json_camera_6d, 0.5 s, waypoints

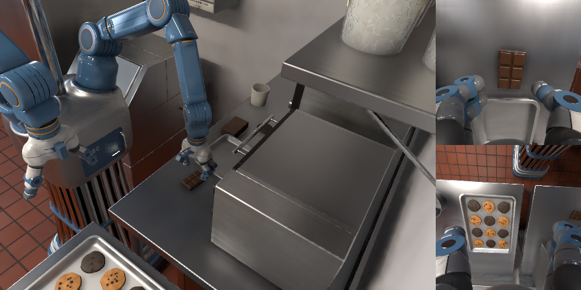R -348 59 719, -6 75 66, 58 -51 63, 115, tips 0 -72 116, 15 70 117, -15 70 117. L -72 73 1098, -6 75 65, -81 -41 41, 62, tips 0 43 116, 15 -42 117, -16 -42 117. Camera 853, 6 -75 -66
{"right": {"position": [-0.348, 0.059, 0.719], "rotation": [-0.811, -0.422, 0.406, 0.582, -0.508, 0.635], "gripper": 0.115, "thumb": [0.000, -0.072, 0.116], "index": [0.015, 0.070, 0.117], "middle": [-0.015, 0.070, 0.117]}, "left": {"position": [-0.072, 0.073, 1.098], "rotation": [-0.579, 0.509, -0.637, -0.814, -0.414, 0.408], "gripper": 0.062, "thumb": [0.000, 0.043, 0.116], "index": [0.015, -0.042, 0.117], "middle": [-0.016, -0.042, 0.117]}}

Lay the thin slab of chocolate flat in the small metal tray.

{"right": {"position": [-0.348, 0.059, 0.719], "rotation": [-0.811, -0.421, 0.407, 0.582, -0.508, 0.635], "gripper": 0.115, "thumb": [0.000, -0.072, 0.116], "index": [0.015, 0.070, 0.117], "middle": [-0.015, 0.070, 0.117]}, "left": {"position": [-0.079, 0.080, 1.098], "rotation": [-0.680, 0.450, -0.579, -0.731, -0.477, 0.487], "gripper": 0.062, "thumb": [0.000, 0.042, 0.116], "index": [0.015, -0.042, 0.117], "middle": [-0.016, -0.042, 0.117]}}
